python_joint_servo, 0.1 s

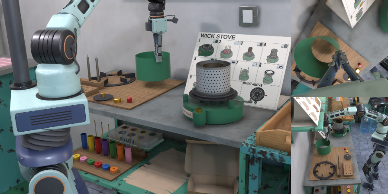R joints -55 58 -29 53 25 74 31, 514 449 1024, 0 1 -100, 1 -100 -1, 1. Torso joints 426. Base. Camera -43 -1182 1408, 27 91 -31, 95 -30 -5
arm.servo_j([-0.962, 1.007, -0.506, 0.921, 0.444, 1.299, 0.541])
arm.gripper.move(0.001)
torso.move(0.426)
base.move(0.000, 0.000, 0.000)

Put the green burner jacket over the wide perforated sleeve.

arm.servo_j([-0.981, 0.849, -0.523, 1.145, 0.415, 1.245, 0.472])
arm.gripper.move(0.000)
